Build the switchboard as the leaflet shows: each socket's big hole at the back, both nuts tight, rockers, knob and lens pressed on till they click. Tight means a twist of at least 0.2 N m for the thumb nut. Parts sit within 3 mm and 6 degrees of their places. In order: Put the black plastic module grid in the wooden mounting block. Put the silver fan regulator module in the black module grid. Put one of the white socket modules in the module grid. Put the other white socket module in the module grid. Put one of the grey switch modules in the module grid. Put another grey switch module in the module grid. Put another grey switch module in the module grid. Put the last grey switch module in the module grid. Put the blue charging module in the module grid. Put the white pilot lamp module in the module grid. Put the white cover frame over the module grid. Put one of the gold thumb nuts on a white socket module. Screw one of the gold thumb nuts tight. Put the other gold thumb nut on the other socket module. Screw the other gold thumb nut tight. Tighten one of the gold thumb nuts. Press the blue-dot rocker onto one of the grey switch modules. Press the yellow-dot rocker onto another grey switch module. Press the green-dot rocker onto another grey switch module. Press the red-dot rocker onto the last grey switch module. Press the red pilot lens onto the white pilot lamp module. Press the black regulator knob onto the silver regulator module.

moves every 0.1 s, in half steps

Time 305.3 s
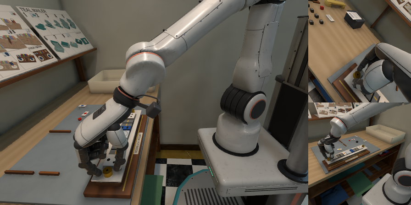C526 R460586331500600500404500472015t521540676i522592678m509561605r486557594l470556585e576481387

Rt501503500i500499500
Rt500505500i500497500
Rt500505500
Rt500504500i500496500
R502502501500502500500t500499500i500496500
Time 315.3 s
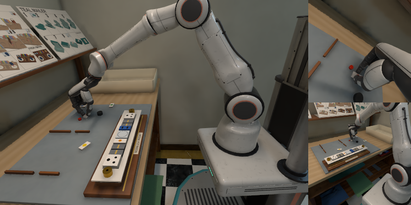C526 R404598430499600501402499519000t521553675i523581677m509563592r486560582l469558574e528494400

R511502483l501500501
Rm500500501r500499501
Rt501502500i501496499
Rt501501500i501497499
Rt500500501m500500501
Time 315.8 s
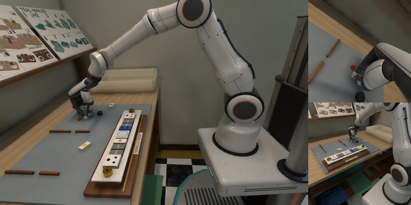C526 R404598429500600500402500518000t521554675i523581678m510563593r486559583l470558575e529493399

Rt500497501i499500500m499500503r500499502l501499502
Rt500492501i499506500m499501505r500497505l500500504
Rt500488501i498509500m499501507r500498509l500499505
Rt501489501i499508500m500501506l500499505
Rt501493500r500501505
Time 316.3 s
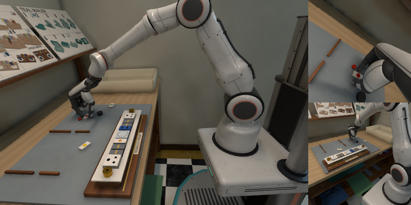C526 R405599429500600500402500518013t521543677i522589678m509564601r486557592l470557581e529493399

Rt500498500m500500502l500500502
Rm500499502l500499502
R502494501t500501500
R503478500m500499501
R503456500m500499501l501500501
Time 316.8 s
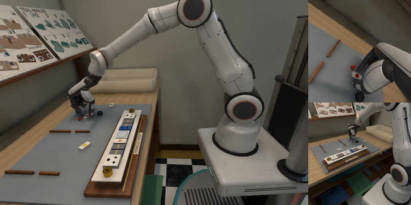C526 R405595429500600500402500518015t521541676i522591678m509563604r486557594l469556584e529493399

R500434500m500499501
R500422500m500499501
R501430498
R503448500
R502474501
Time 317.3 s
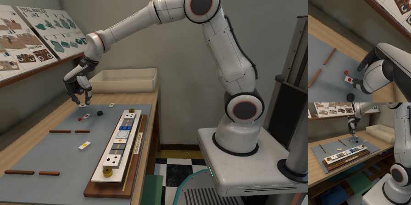C526 R405579429500600500402500518014t521541676i522591678m509562605r486557594l470556585e534490398

R500490500
hold
hold
Ri500501500
Rt500494502i499509502
Rt499477504i498527504
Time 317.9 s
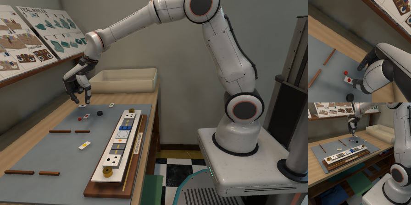C526 R405579429500600500402500518022t521537678i521598680m509562606r486557594l470556585e534490398

Rt500463502i499539501
Rt500454497i500538497
Rt501467495i502528495
Ri501516496
hold
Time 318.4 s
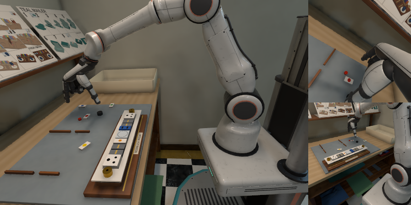C526 R405579429500600500402500518098t521485675i522647676m509562605r486557594l470556585e534490398

hold
hold
R494502518t500507501i500490502
R483504538t500513501i500485502
R469508559500498500500t500515501i500484501
R459510575500496500500t500513500i500487500
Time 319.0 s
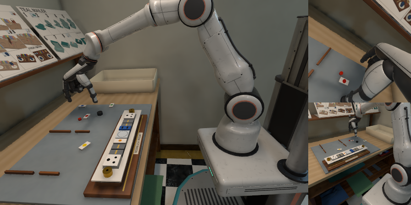C526 R400580436500600500402500517078t522498677i522633678m509562605r486557594l470556585e529493401

R456514588500496500500t500513500i500488500
R455514589t500513500i500487500
R459520582500498503500t500512500i500487498
R464532568t500510499i500488490
R478546544500498503500t500509495i501488482
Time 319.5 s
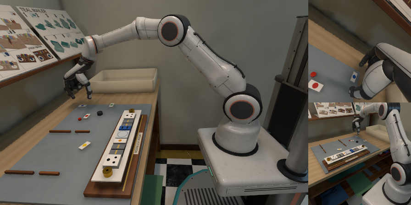C526 R389586458502600499401502514047t522517676i522610674m509562605r486557594l470556585e514509414

R490556520t500510488i501492485
R498552506t501509483i501497491
R500540500t500503491i501498496
R501520498t501504491
Rt500503499i500498500m500500499r500500499l500500499
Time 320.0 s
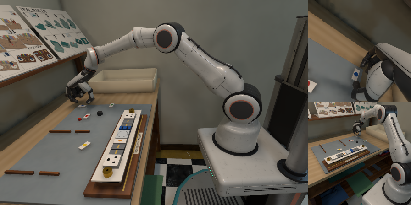C526 R387599461501600499401501514030t523530659i523601657m509562605r486558594l470556585e511514417

Rt500501498i500500499m499500500r499500500l500499500
R501496498502500501500t502500497i500501500
Rt501500497m500500501
Rt500501498
R503500500
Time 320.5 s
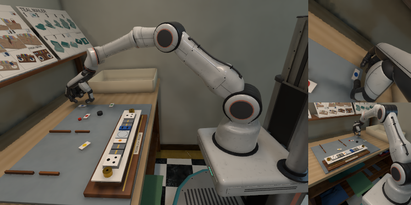C526 R387598461500600500401500514028t524532655i523601657m509562606r485557594l470555585e511513417

R501510498
R501520498
R501526498
R501522498
R501514498
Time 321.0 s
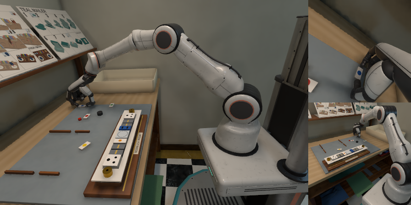C526 R387604461500600500401500514028t524532655i523601657m509562606r485557594l470555585e510514417

R501508498
hold
hold
Rt500505500i500498500
Rt500507500i500495501
hold
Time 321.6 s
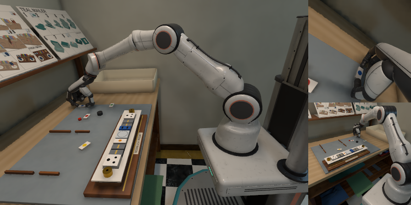C526 R386604461500600500401500514023t524536655i523599656m509562606r485557594l470555585e510514417

Rt501504500i501495500
Rt500498499i500498499
Rt500501498i501497498m500500497r500500497l501501498
Ri501496499m500499495r500500496l501501496
R503500500500500500500t500503499r500500496
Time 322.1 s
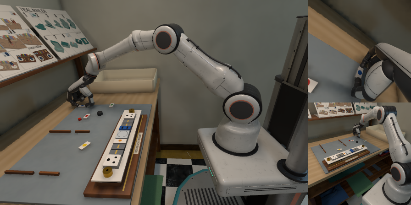C526 R386605461500600500401500514021t524537654i524597656m509562603r486557591l470556582e510515417

Ri500497500m500500495r500500496l501501496
Rt500503500m500500495r500500496l501501497
R504496498m500500496r500501496l501501497
R504492498i500497499m500500496r500501496l500501497
R503486500m500501496r500501496l500501497
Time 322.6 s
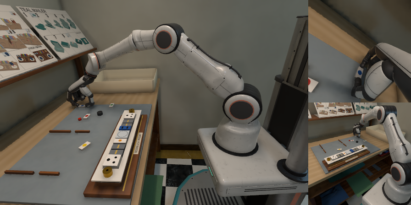C526 R387604461500600500401500514020t524538654i524597656m509561595r486558585l470558577e510514417

R500480500
R500474500m500502498r500502498l500501498
R501468498
R501458498
R502452497
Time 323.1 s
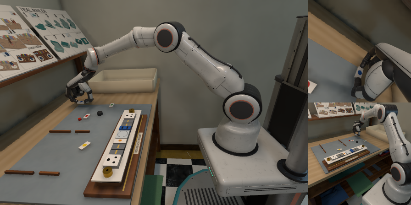C526 R386597461500600500401500514021t524538655i524597656m509564592r486560582l469559574e511513416

R506440492
R514432483
R533446458
R553472430
R562488414500498500500
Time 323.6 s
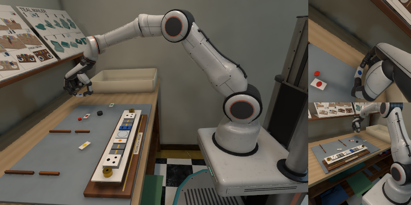C526 R393584452499600500401499514021t524538655i524597656m509564592r486560582l469559574e520502410

R564494413
R562498414500498497500
R564500413498496496500
R564500413
R562500414
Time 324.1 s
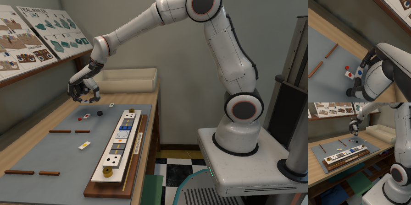C526 R410584429499600500401499512021t524538655i524597656m509564592r486560582l469559574e538488397

R564500413500498497500
R562498414
R562498414500496497500
R562498414
R564500413497498498500
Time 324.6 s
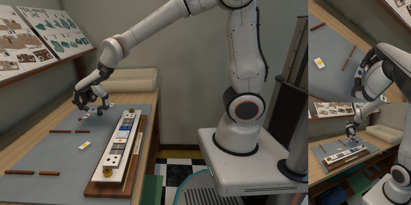C526 R426584408499600501401499510021t524538655i524597656m509564592r486560582l469559574e556482388

R562500414497498498500
R562500414
R562498414500498497500
R564498413500496497500
R562498414
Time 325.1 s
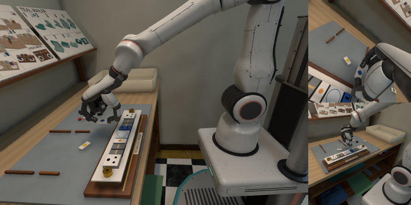C526 R445584382499600501400499509021t524538655i524597656m509564592r486560582l469559574e574481385

R562500414497498498500
R561500413497498498500
R559502419
R547504433498498496500
R531516458
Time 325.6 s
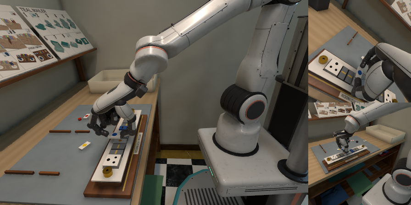C526 R460584361499600501400499508021t524538655i524597656m509564592r486560582l469559574e587482389

R513526480t501504499i500497500r499501499
R502520494
hold
hold
hold
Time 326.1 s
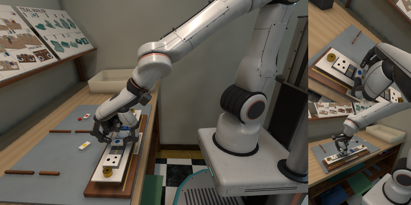C526 R462588358500600500400500507021t524538655i524597657m509564592r485560581l469559574e586482389

hold
hold
hold
R499500502
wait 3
R502502504499498504500
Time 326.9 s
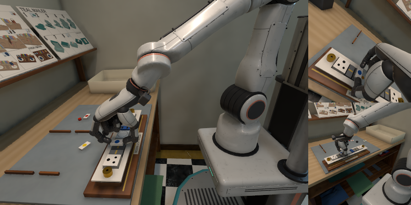C526 R462588358501600500400501507021t524538655i524597657m509564592r485560581l469559574e585482389

R503504502499498507500
R503506502501498506500
R502506501
R500508500
R500508500
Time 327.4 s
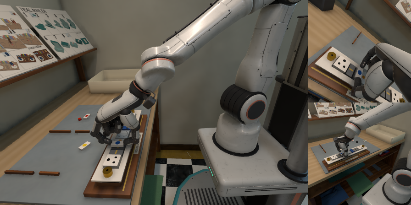C526 R462589358497600500400497505021t524538655i524597657m509564592r485560581l469559574e586482389

R502508501i500496498
R502510501
R502510501
R502510501
hold
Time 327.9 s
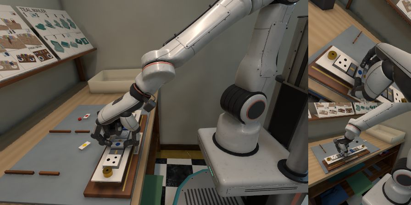C526 R462591358497600500400497505020t524539654i524597656m509564592r485560581l469559574e585482389

hold
R500502503
R500498503
R502498501
hold
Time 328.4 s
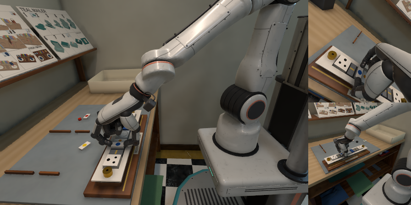C526 R462591358497600500400497506021t524538654i524597656m509564592r485560581l469559574e586482389

hold
Rt500502500i500497500
Rt500501500i500499500
Rt500499500i500500499
Rt500498500i500501500
Rt500498500i500502500
Rt500497500i500502500
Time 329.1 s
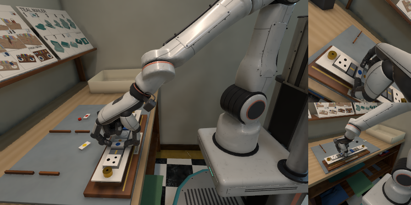C526 R462591358497600500400497506023t524537654i524599656m509564592r485560581l469559574e586482389

Ri500503501
Rt500497500i500502500m500500501r500500501l500500501
Rm500499506r500498506l501498505
Rt499498500m500499508r500499505l500499505
R499496502m500500508r500500505l501498507
